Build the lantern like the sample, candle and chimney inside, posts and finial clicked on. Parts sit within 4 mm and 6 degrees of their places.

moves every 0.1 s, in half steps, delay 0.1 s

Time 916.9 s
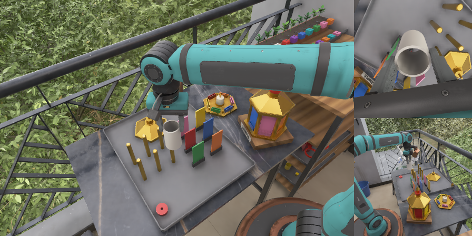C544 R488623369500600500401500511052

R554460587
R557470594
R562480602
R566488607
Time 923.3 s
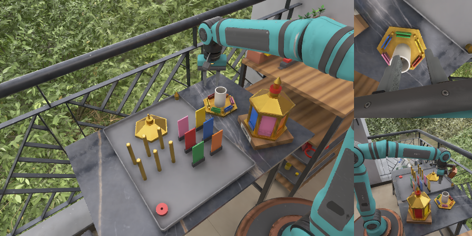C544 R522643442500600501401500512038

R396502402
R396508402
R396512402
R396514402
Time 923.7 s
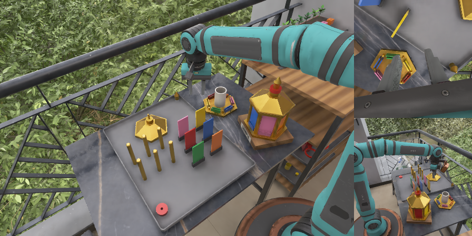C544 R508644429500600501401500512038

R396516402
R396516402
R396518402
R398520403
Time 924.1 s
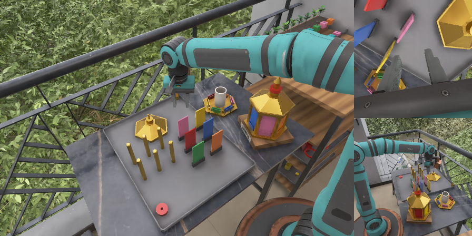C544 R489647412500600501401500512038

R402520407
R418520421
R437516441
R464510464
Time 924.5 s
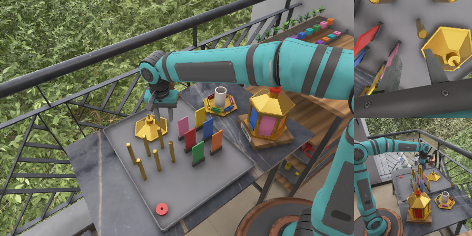C544 R474650398500600501401500512038

R482504482
hold
hold
hold
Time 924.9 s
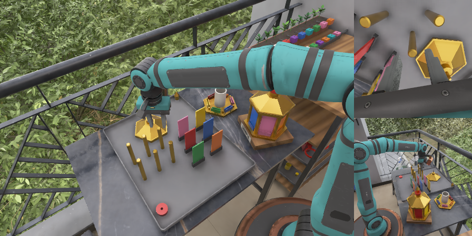C544 R471652395500600501401500512038

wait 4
R504496500
hold
hold
R504510500
R504526500
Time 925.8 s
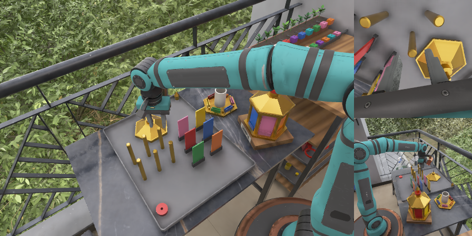C544 R471651395500600500401500512038

R504546500
R504560500498498500500
R504558500
R502546500
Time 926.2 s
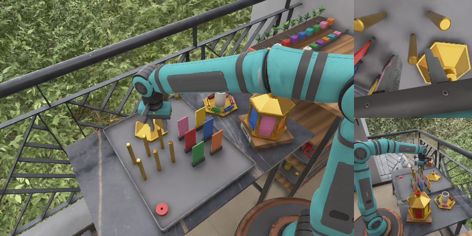C544 R471660395500600500401500511038

R504528498500500500500
hold
hold
R502498500500500500462
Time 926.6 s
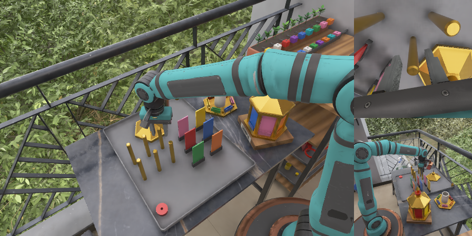C544 R471664395500600500401500511038

R502498500
hold
hold
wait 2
R502474500
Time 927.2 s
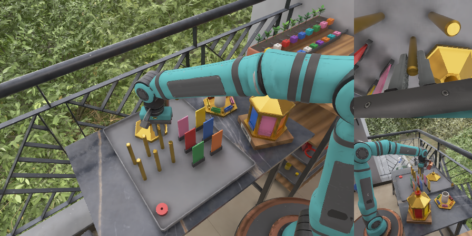C544 R471664395500600500401500511015

R502452500
R505430506
R511420513
R521422530
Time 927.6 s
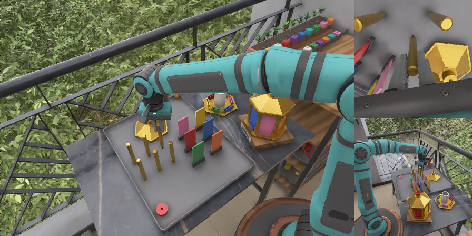C544 R471656396500600500401500511015

R533428547
R550436571
R564440589
R578446604
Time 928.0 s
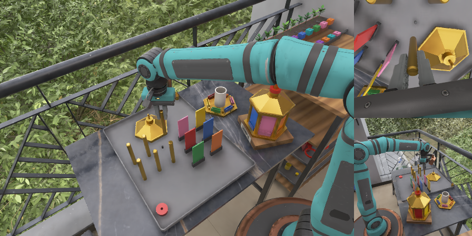C544 R478645405500600499401500511015

R589452611
R597458612
R601462611
R605468609
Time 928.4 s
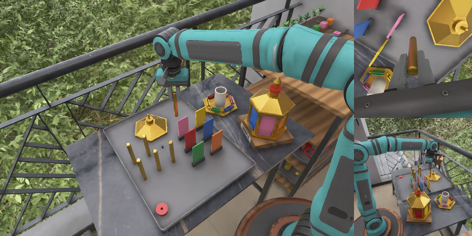C544 R491639423500600499401500511015

R611472606
R614474604
R618476601
R622478597
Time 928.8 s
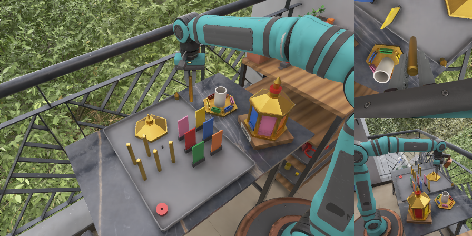C544 R509635439500600499401500511015

R623478593
R622482585
R621486577
R616498569
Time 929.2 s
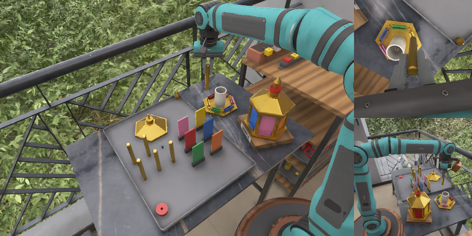C544 R525632452500600499401500511015

R612508562
R601524555
R590536546
R574550536
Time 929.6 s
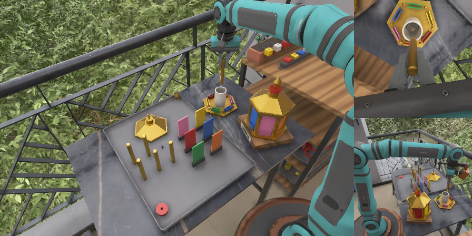C544 R542634462500600499401500511015

R561560527
R549576521
R536588514
R525590509
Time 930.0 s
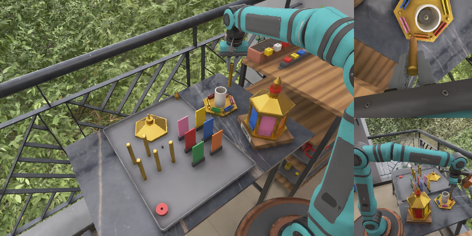C544 R552644467500600499401500511015

R514578502
R506550499
hold
hold
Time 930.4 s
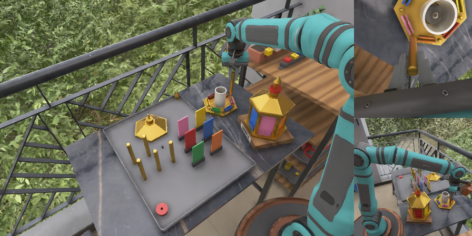C544 R554656468500600499401500511015

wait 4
R500498498
R498498496
hold
hold
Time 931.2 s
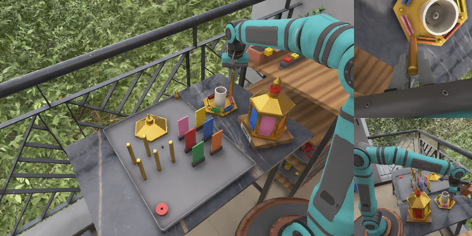C544 R554657468500600499401500511015

hold
hold
R500502498
R502506500
R502512500
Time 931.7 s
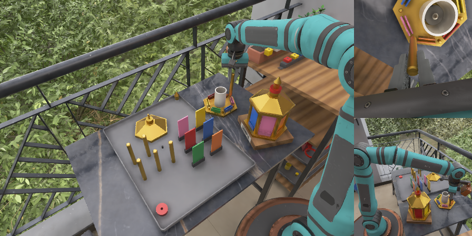C544 R554657467500600499401500511015

R502516500
R500524498
R500532498
R500538498
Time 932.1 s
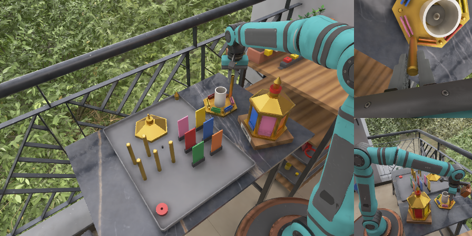C544 R554661468500600500401500511015

R500538498
R500530498
hold
hold
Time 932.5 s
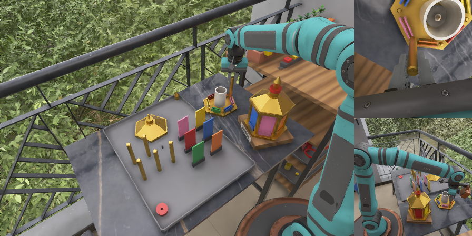C544 R554662468500600500401500511015

hold
R502510498
R502496498
R502492498
R502492498502500500500
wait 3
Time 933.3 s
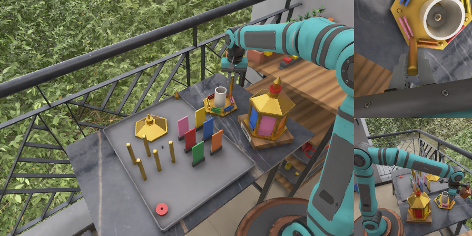C544 R554662468500600500401500511015

R500492498500500500523
hold
hold
R500498498
R500488498
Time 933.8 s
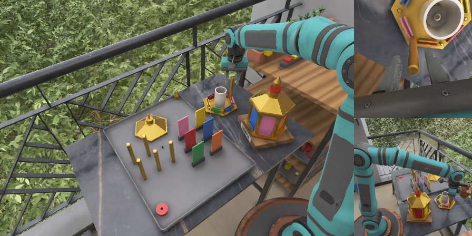C544 R554662468500600500401500511038

R502464498
R502436498
R502412498
R497406492
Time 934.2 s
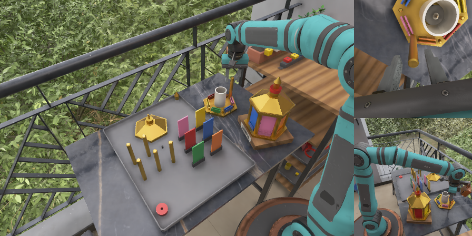C544 R554656468500600500401500511038

R490414485
R476430468
R462444450
R444456430
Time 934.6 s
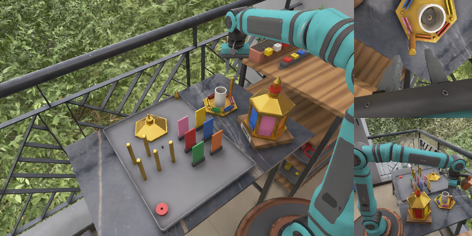C544 R552643465500600500401500511038

R431462409
R418470395
R413474387
R410480383
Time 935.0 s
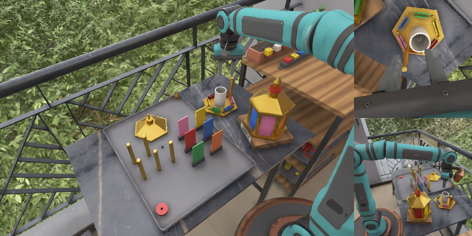C544 R539637449500600500401500511038

R408484381
R408488380
R408492380
R408494380
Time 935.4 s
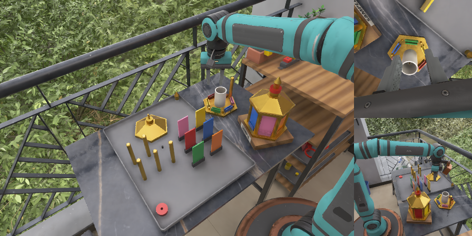C544 R525636431500600500401500511038

R408496380
R408498380
R408500379
R408502380
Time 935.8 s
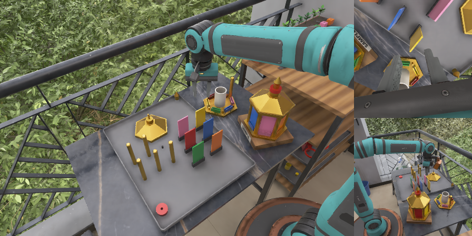C544 R510635412500600500401500511038

R408506381
R408512382
R411518385
R417524391
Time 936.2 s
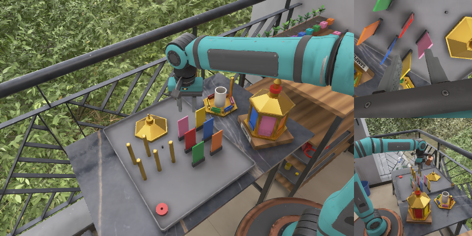C544 R497637396500600500401500511038

R425532402
R439540418
R453548439
R469552457
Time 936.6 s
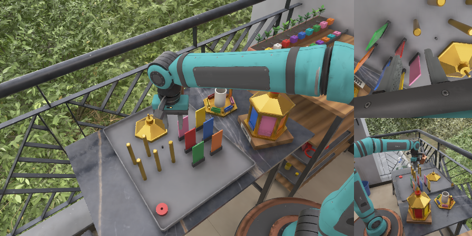C544 R486642381501600500401500511038

R483554476
R492546487
R497532494
hold
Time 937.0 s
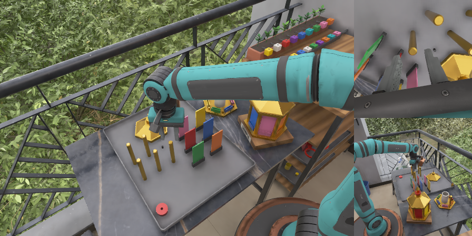C544 R482651377500600500401500511038

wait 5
R504496500
hold
hold
R504510500
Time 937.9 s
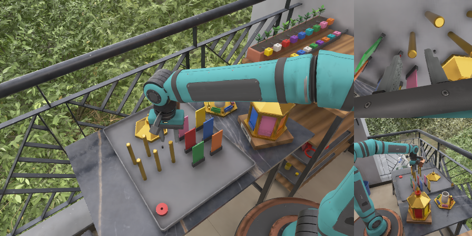C544 R482652377500600500401500511038

R504526502
R504546502
R504558500
R504556500
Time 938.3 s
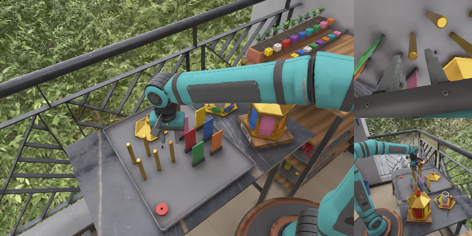C544 R483656378500600500401500511038

R504548498
hold
R502514498
hold
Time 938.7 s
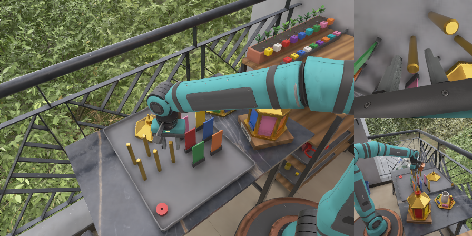C544 R483664377500600500401500511038

R502500500502502500462
hold
hold
hold
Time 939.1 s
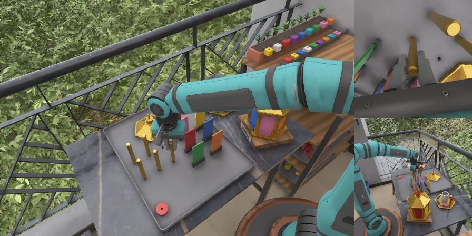C544 R483664377500600500401500512015

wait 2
R502474500
R502450500
R504420503
R509404509
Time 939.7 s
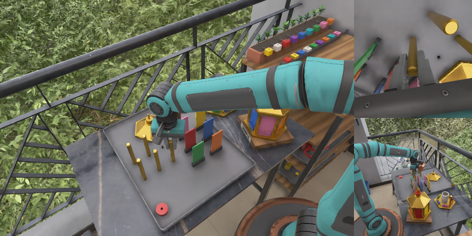C544 R483662378500600500401500512015

R514398518
R522402530
R528414545
R535424558
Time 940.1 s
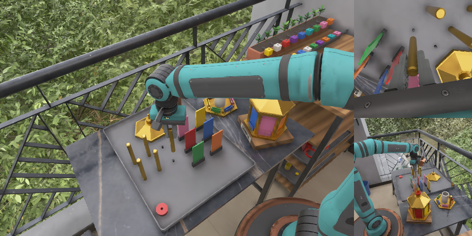C544 R484647380500600500401500512015

R543434569
R550442579
R557448592
R563456605
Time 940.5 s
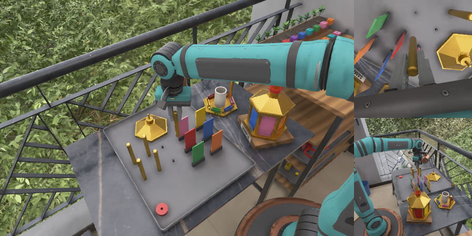C544 R491635392500600500401500512015

R570462616
R573470624
R578478628
R578484630
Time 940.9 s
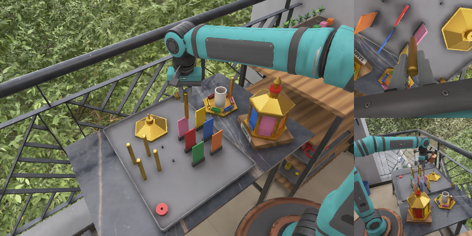C544 R501630410500600500401500512015

R578490632
R578494632
R578500630
R576506628
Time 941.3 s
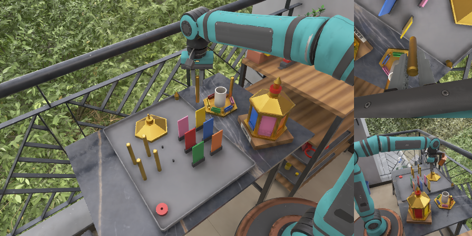C544 R513628430500600500401500512015

R573512624
R571518620
R566524613
R563530607
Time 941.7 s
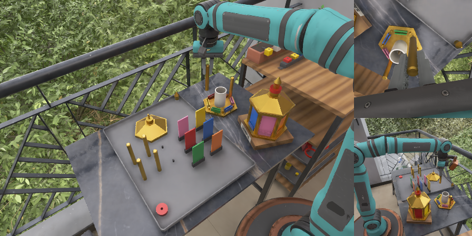C544 R523630448500600500401500512015

R558538596
R553544588
R545556575
R538564566
